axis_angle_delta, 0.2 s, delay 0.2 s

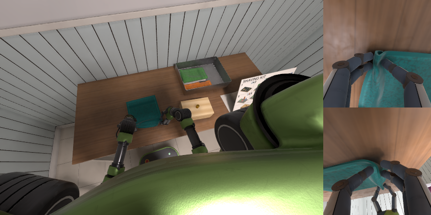R 363 -105 31, 0 54 -84, -98 15 9, 13, tips 0 -16 145, 12 15 146, -12 15 146. L 383 103 22, 0 0 -100, 100 0 0, 15, tips 0 17 145, 12 -16 146, -12 -16 146. Base. Camera 90 -19 860, 41 -13 -90, -31 -95 0

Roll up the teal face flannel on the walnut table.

right position: -0.6 0.0 0.2; gripper: 3.1; thumb: 0.0 -1.0 0.1; index: 0.0 0.9 0.1; middle: 0.0 1.0 0.1
left position: -0.7 0.0 0.1; gripper: 3.2; thumb: 0.0 0.9 0.1; index: 0.0 -0.9 0.0; middle: 0.0 -0.9 0.0
base: 0.0 0.0 0.0
